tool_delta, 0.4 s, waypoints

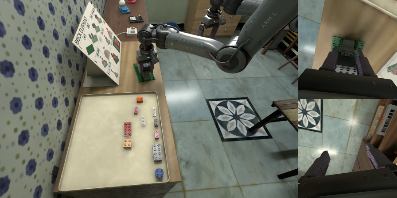R 355 482 854, 0 100 0, -89 0 -45, 94. L 0 555 625, 0 100 0, -96 0 -28, 45. Base. Camera 609, 2 79 61, 100 -3 0

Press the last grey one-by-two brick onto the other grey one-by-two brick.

R500500500 L548506470500500476500 B500500500
